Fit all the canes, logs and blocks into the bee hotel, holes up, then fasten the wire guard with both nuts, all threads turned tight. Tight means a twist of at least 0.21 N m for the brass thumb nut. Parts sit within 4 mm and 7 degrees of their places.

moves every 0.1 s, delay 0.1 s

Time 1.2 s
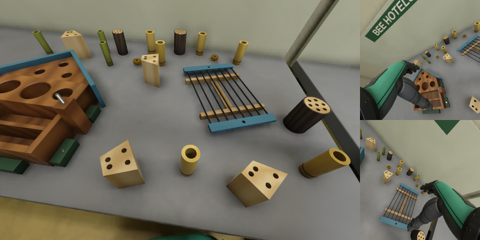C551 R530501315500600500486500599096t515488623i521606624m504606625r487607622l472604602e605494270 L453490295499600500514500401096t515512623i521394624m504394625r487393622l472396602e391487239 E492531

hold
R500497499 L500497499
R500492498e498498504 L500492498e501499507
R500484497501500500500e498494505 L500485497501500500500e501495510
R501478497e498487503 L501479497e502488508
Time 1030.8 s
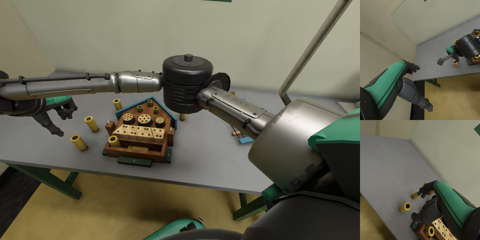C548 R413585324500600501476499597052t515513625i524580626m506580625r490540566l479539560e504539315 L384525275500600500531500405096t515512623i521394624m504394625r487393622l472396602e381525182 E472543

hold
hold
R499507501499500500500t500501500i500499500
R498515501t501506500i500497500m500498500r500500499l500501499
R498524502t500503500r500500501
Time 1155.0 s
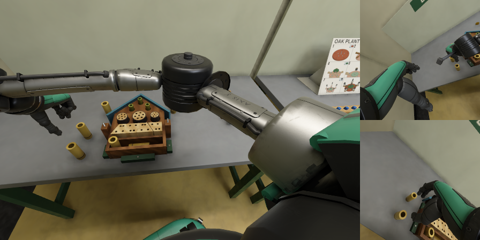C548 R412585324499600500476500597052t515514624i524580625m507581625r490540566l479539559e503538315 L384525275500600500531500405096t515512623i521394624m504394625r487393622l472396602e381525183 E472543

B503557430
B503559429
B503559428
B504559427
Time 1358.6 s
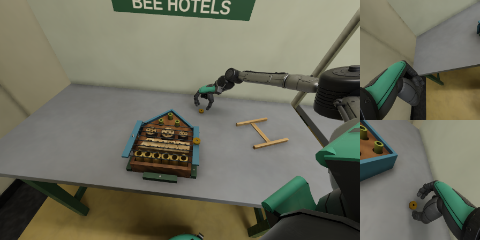C544 R534614400500600500419500558042t515518625i524575625m506575625r490540566l478539559e589536317 L383557272500600500532500405000t522456580i517452625m506457574r490459566l478461560e388530167 E472539

hold
hold
R500506500t500502500m500499500e497497502
R499512500501500499500t500507499i500498500m500497499r500501499l501500499e496500503
R499516500t500503500m500497500r500501500l501500500
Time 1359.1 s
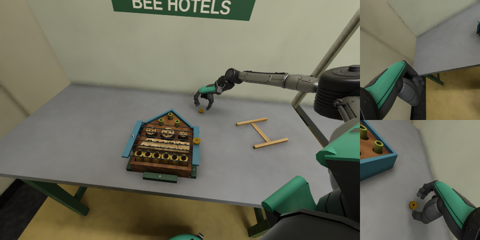C544 R534614400500600500419500558042t515518625i524575625m506575625r490540566l478539559e588536318 L383557272500600500532500405000t522456580i517452625m506457574r490459566l478461560e388530167 E472539

R499517499t500504500i500496500m500495500
R500513500i500496500r500500501
R500509499t500504499i500498500m500499499
R500504500t500501500i500499500m500499500
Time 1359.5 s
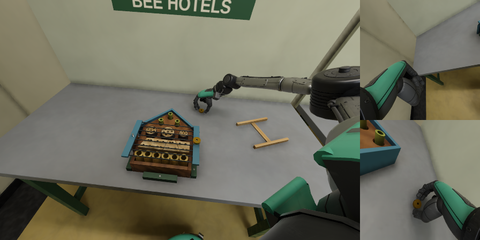C544 R533620400501600501419500558032t515524624i524572625m506570625r490540566l479539559e587538318 L383557272500600500532500405000t522456580i517452625m506457574r490459566l478461560e388529166 E472539

Rt500502500m500499500
Rt500505499i500497499m500496499r500500498l500500499
Rt500502500i500496500m500497500r500500501l500500501
Rt500503500m500496500r500500501
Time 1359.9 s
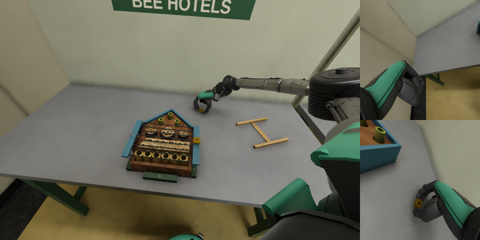C544 R533621400501600501419500558028t515527624i524570625m506568625r490540566l479539559e586538319 L383557272500600500532500405000t522456580i517452625m506457574r490459566l478461560e388529167 E472539

Ri500497501m500497501r500500501l500500501
Rt500503500i500496500m500501500
Rt500498500i500495500
Ri500495500
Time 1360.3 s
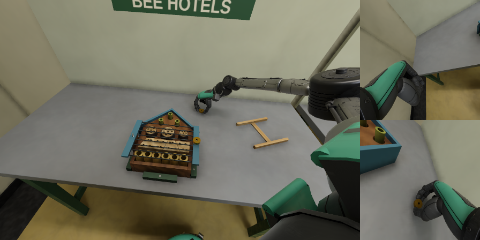C544 R533621400501600501419500558023t515528624i524565625m506566625r490540566l479539560e586538319 L383557272500600500532500405000t522456580i517452625m506457574r490459566l478461560e388530167 E472539

Rt500503500i500499500m500497500l500500499
Rt501508499i499499499m500495499r500500497l500500497
Rt500506499m500497499
Rt500506499i499497499m500497499r500500497l501500497
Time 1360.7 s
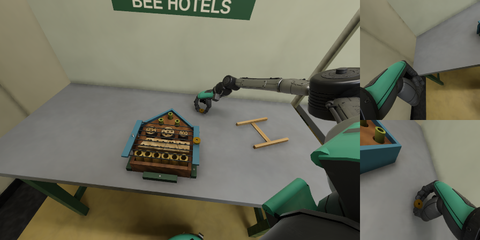C544 R533621400501600501419500558021t515528624i524564625m506566625r490540565l478539559e586538319 L383557272500600500532500405000t522456580i517452625m506457574r490459566l478461560e388529167 E472539

Ri500496499m500496499r500500497l501501498
Rt500507498i500495499r500500497l501501498
Rt500508498r500500497l500500498
Rm500495499r500500497l500500498
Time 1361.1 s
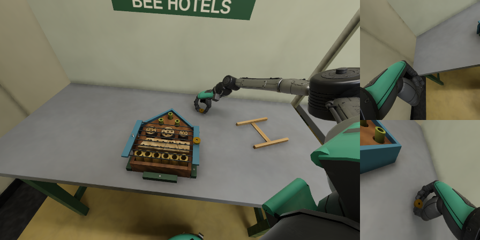C544 R533621400501600501419500558020t515529624i524563625m506565625r490540561l479540556e587538319 L383557272500600500532500405000t522456580i517452625m506457574r490459566l478461560e388529167 E472539

Rl500500498
Rt501509498r500501498l500501498
Rr500501498l500501498
R500499500m499495498
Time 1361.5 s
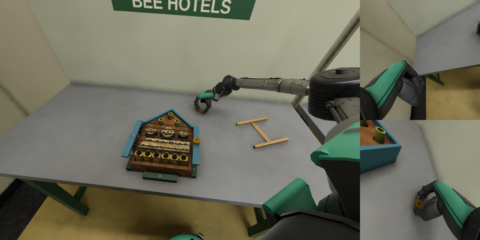C544 R533621400501600501419500558020t515529624i524563625m507565625r490540559l479540553e586538319 L383557272500600500532500405000t522456580i517452625m506457574r490459566l478461560e388530167 E472539

R500492500i499496499r500501499l500501499
R500482500t500510498l500501499
R500465500r499501499
R500450498499499500500t500510497r499501499
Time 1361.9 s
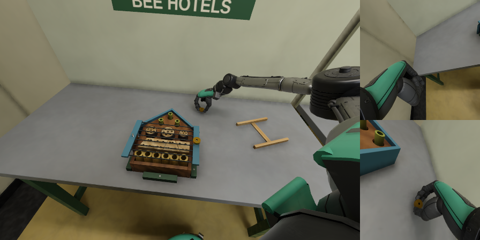C544 R533618400501600501419500558020t515529624i524563625m506565625r490541557l478542551e587537318 L383557272500600500532500405000t522456580i517452625m506457574r490459566l478461560e388529166 E472539

R495439495499498500500t501511497i499495499m500494498e511480493
R488440489500496500500r500501499e510481493
R473456476500491500500e509486492
R459475463500487500500t500511497i499495498e504492497
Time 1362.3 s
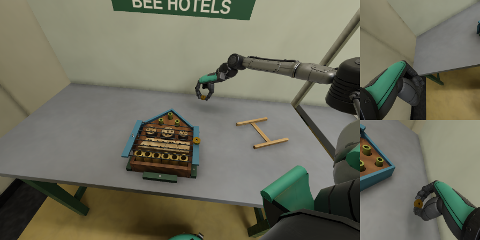C544 R531596398500600501417500556019t515529624i524563625m506565625r490542556l478542551e592530315 L383557272500600500532500405000t522456580i517452625m506457574r490459566l478461560e388530167 E472539

R450489456499483500500
R448496454499482500500
R448499453499480500500
R448499454500480500500e486496510
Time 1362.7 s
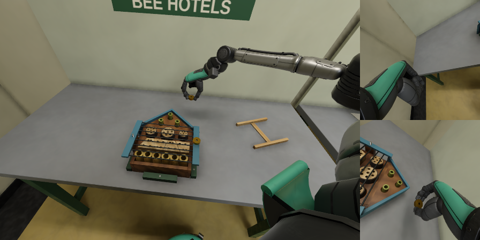C544 R513590381501600501407500537019t515529624i523562625m506565625r490543556l478542551e593528315 L383557272500600500532500405000t522456580i517452625m506457574r490459566l478461560e388530167 E472539

R448499454500479500500e482495512
R448498454500480501500e477493514
R448499454499480501500
R448498455499481500500
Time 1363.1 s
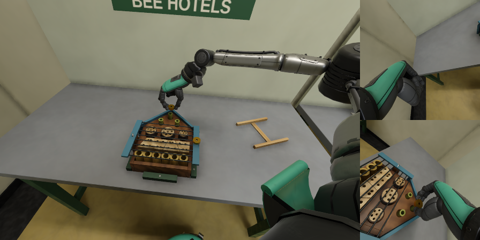C544 R492589362501600501400500509019t515529624i523562625m506565625r490543556l478542551e586526319 L383557272500600500532500405000t522456580i517452625m506457574r490459566l478461560e388530167 E472539

R449500455499482500500
R451500456500484501500e464497514
R458504462500487501500e467497511
R467507471500491501500e473499508
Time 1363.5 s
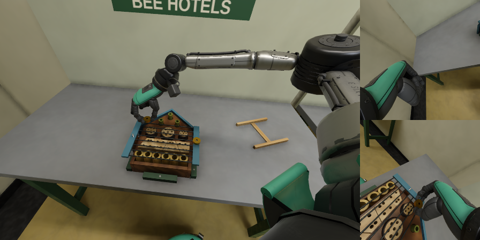C544 R471589344500600500401500484019t515529624i523562625m506565625r490543556l478542551e572525325 L383557272500600500532500405000t522456580i517452625m506457574r490459566l478461560e388530167 E472539

R480509483500495500500
R492509492
R498506498
R500504499500500501500
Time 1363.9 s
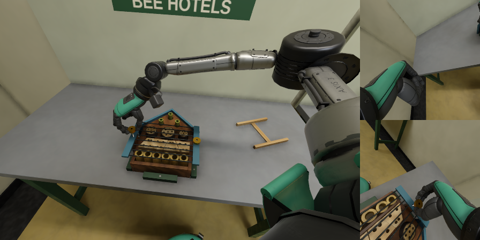C544 R462593336501600501403501475019t515529624i523562625m506565625r490543556l478542551e564525328 L383557272500600500532500405000t522456580i517452625m506457574r490459566l478461560e388530167 E472539

R499501499
hold
hold
hold
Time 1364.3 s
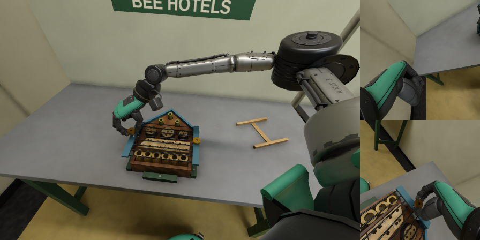C544 R461594335500600501403500475019t515529624i523562625m506565625r490543556l478542551e563525328 L383557272500600500532500405000t522456580i517452625m506457574r490459566l478461560e388530167 E472539

hold
hold
R501500500
Rt500511497i500496499m500493497r500501500
R501500500
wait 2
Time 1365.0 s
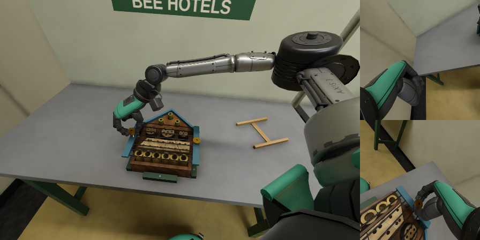C544 R461594335500600501403500475019t515529624i524562625m506565625r490543556l478542551e564525328 L383557272500600500532500405000t522456580i517452625m506457574r490459566l478461560e388530167 E472539

hold
R500500501501500501500
R500500501502500501500
R500501501502500501500
R500502501
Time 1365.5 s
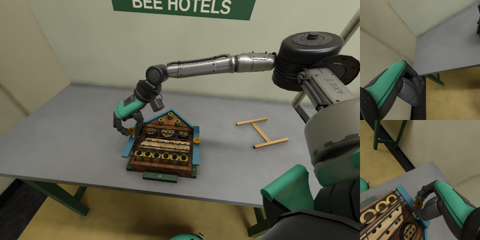C544 R461594336499600502403500475019t515529624i524562625m506565625r490543556l478542551e564525328 L383557272500600500532500405000t522456580i517452625m506457574r490459566l478461560e388530167 E472539

R500503500
R500502500
R500502500
R500502500
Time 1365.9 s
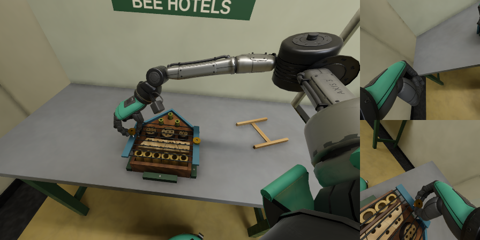C544 R461595336499600503403499475019t515529624i524562625m506565625r490543556l478542551e564526328 L383557272500600500532500405000t522456580i517452625m506457574r490459566l478461560e388530167 E472539

R500503500
R500503500
hold
hold
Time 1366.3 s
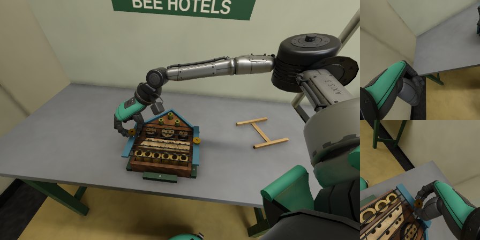C544 R461596336499600503403499475019t515529624i524562625m506565625r490543556l478542551e564526328 L383557272500600500532500405000t522456580i517452625m506457574r490459566l478461560e388530167 E472539

hold
R500501499t500517495i499494498m500490496
R500502499t501520493i498492498m500489495
R500503500t501521493i498491498m500488495
R500502500
